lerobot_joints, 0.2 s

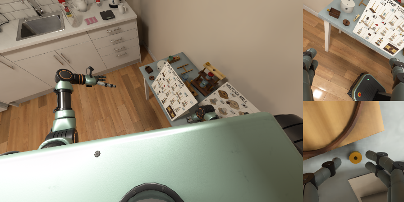R joints -23 26 93 26 -70 -87, 272 -386 55, 0 0 -100, 2 100 0, 43, tips 0 -31 145, 12 30 147, -12 29 147. L joints 20 21 83 66 -86 46, 574 216 315, 26 -70 -67, -75 -58 31, 126, tips 0 75 145, 12 -74 147, -12 -74 147. Torso joints 931. Base. Camera 113 -10 891, 42 -7 -90, -16 -99 0
{"right_j1.pos": -23.4, "right_j2.pos": 26.4, "right_j3.pos": 93.4, "right_j4.pos": 25.6, "right_j5.pos": -69.5, "right_j6.pos": -87.0, "right_grip.pos": 34, "right_thumb_x.pos": 0.0, "right_thumb_y.pos": -30.9, "right_thumb_z.pos": 145.5, "right_index_x.pos": 11.5, "right_index_y.pos": 29.7, "right_index_z.pos": 146.9, "right_middle_x.pos": -11.5, "right_middle_y.pos": 29.5, "right_middle_z.pos": 146.9, "left_j1.pos": 19.6, "left_j2.pos": 21.4, "left_j3.pos": 82.7, "left_j4.pos": 66.0, "left_j5.pos": -85.7, "left_j6.pos": 45.9, "left_grip.pos": 100, "left_thumb_x.pos": 0.0, "left_thumb_y.pos": 75.1, "left_thumb_z.pos": 145.4, "left_index_x.pos": 11.5, "left_index_y.pos": -74.1, "left_index_z.pos": 146.5, "left_middle_x.pos": -11.5, "left_middle_y.pos": -74.1, "left_middle_z.pos": 146.5, "t1.pos": 931.0, "forward.pos": 0.0, "left.pos": 0.0, "turn_left.pos": 0.0}

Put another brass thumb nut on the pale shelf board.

{"right_j1.pos": -20.2, "right_j2.pos": 23.6, "right_j3.pos": 88.7, "right_j4.pos": 23.6, "right_j5.pos": -68.6, "right_j6.pos": -89.1, "right_grip.pos": 28, "right_thumb_x.pos": 0.0, "right_thumb_y.pos": -25.9, "right_thumb_z.pos": 144.5, "right_index_x.pos": 11.5, "right_index_y.pos": 25.8, "right_index_z.pos": 145.9, "right_middle_x.pos": -11.5, "right_middle_y.pos": 25.5, "right_middle_z.pos": 145.9, "left_j1.pos": 19.6, "left_j2.pos": 21.4, "left_j3.pos": 82.7, "left_j4.pos": 65.9, "left_j5.pos": -85.7, "left_j6.pos": 45.9, "left_grip.pos": 100, "left_thumb_x.pos": 0.0, "left_thumb_y.pos": 75.2, "left_thumb_z.pos": 145.4, "left_index_x.pos": 11.5, "left_index_y.pos": -74.1, "left_index_z.pos": 146.5, "left_middle_x.pos": -11.5, "left_middle_y.pos": -74.1, "left_middle_z.pos": 146.5, "t1.pos": 930.9, "forward.pos": -0.1, "left.pos": 0.1, "turn_left.pos": 0.0}
